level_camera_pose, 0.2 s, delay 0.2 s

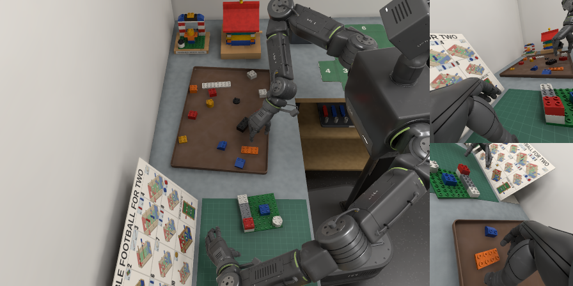R 116 1010 800, -1 100 -1, -85 -1 -53, 33, tips 12 8 104, 12 71 105, 5 36 63, -9 34 55, -18 33 50. L -10 1027 408, 20 81 55, 66 30 -69, 81, tips 13 10 103, 18 -89 104, 3 -90 105, -11 -90 102, -24 -88 86. Base. Camera 1093, -4 79 61, 100 5 0
R529752450499600499415499447033t500500500i500500500m500500500r500500500l500500500 L498757352520581555566530431081t500500500i500500500m500500500r500500500l500500500 B500500500

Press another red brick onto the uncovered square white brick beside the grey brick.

R534757478499600500415499447033l501500499
